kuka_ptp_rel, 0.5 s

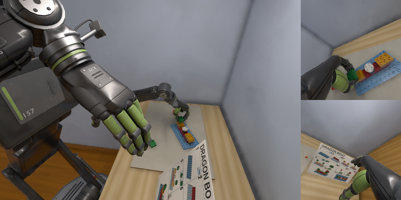R joints 107 27 -72 106 -105 103 -105, 463 -58 438, 0 0 -100, 100 0 0, 96, tips 15 -12 123, 21 106 124, 4 106 125, -13 107 122, -28 104 102. L joints 13 30 8 98 9 -82 33, 487 460 82, 0 -1 -100, -77 -64 0, 26, tips 15 -26 124, 24 -67 125, 7 -67 125, -10 -42 56, -22 -42 51. Torso joints 443. Base. Camera 611 -230 648, -35 77 -54, 91 41 -1

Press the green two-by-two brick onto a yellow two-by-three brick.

L: PTP_REL {A1 -0.38, A2 -0.23, A3 0.32, A4 -0.74, A5 0.31, A6 1.17, A7 -0.07}
L: GRIP(10.7)
